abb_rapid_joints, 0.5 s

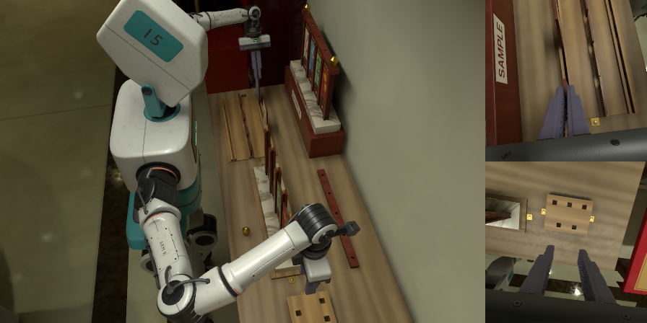R joints 127 75 -107 96 -78 108 18, 402 -449 1096, 0 0 -100, 6 -100 0, 40. L joints 102 80 -115 57 -57 90 -113, 389 573 929, 3 -43 -90, -100 -6 0, 5. Torso joints 377. Base. Camera 261 -856 2029, 1 65 -76, 99 -9 -6
T_ROB_R: MoveAbsJ [127.4,75.2,-106.7,96.2,-78.2,108.3,18.0], vmax, fine, tool0;
T_ROB_R: g_MoveTo 39.7;
T_ROB_L: MoveAbsJ [102.4,80.0,-115.1,56.5,-57.2,90.4,-113.1], vmax, fine, tool0;
T_ROB_L: g_MoveTo 4.9;
Set_torso [376.8];
Set_base [0.0,0.0,0.0];

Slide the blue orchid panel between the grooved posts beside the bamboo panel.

T_ROB_R: MoveAbsJ [127.6,75.1,-106.6,96.0,-78.1,108.6,18.0], vmax, fine, tool0;
T_ROB_L: MoveAbsJ [120.9,78.7,-114.6,54.9,-63.6,106.5,-106.0], vmax, fine, tool0;
T_ROB_L: g_MoveTo 0.0;
Set_torso [375.0];
Set_base [-0.1,0.0,0.0];
